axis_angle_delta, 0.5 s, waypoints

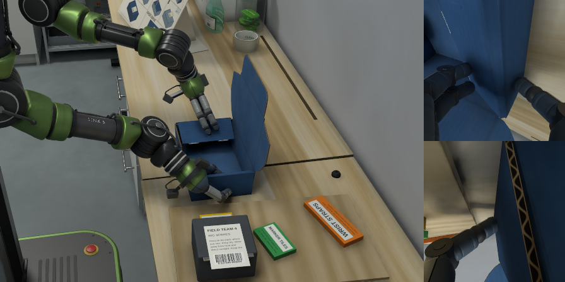R 502 -221 25, 76 10 -64, -8 100 5, 3, tips 0 -3 141, 12 17 145, -12 17 144. L 510 0 64, 35 -48 -80, 19 88 -44, 46, tips 0 32 145, 12 -33 147, -12 -30 146. Base. Camera 222 -1193 922, 19 78 -60, 98 -21 3

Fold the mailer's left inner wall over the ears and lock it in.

right position: -0.2 0.0 -1.1; rotation: -0.95 0.26 0.15 0.6; gripper: 0.0; thumb: 0.0 1.9 -1.2; index: 0.0 -2.1 -0.8; middle: 0.0 -1.8 -0.7
left position: 0.2 0.9 -2.3; rotation: 0.49 -0.80 0.33 28.2; gripper: 3.4; thumb: 0.0 -0.6 -0.1; index: 0.0 0.6 -0.1; middle: 0.0 0.4 0.0
base: 0.0 0.0 0.0
